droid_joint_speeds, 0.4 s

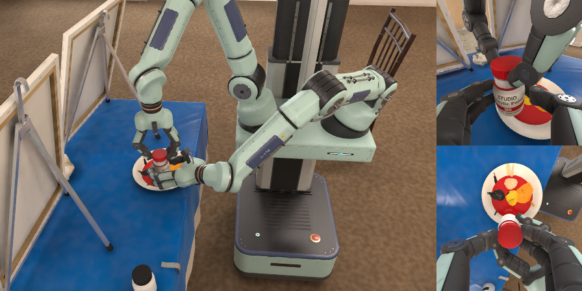R joints 105 -4 67 122 -30 56 -149, 351 -501 168, 1 0 -100, -27 96 0, 40, tips 0 -32 176, 15 31 178, -15 31 178. L joints -44 77 5 73 55 58 -53, 353 -496 104, -46 -80 -37, -87 50 0, 52, tips 0 38 176, 15 -36 178, -15 -37 178. Torso joints 417. Camera 1223 -240 969, -75 -6 -65, -7 100 0

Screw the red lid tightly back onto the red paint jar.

[0.01, 0.12, 0.06, 0.03, -0.17, -0.05, 0.19, 0.83, 0.000, 0.000, 0.000, 0.000, 0.000, 0.000, 0.000, 0.000, 0.000, 0.01, 0.01, 0.00, 0.00, 0.00, 0.02, 0.01, 0.75, 0.000, 0.000, 0.000, 0.000, 0.000, 0.000, 0.000, 0.000, 0.000, 0.000]
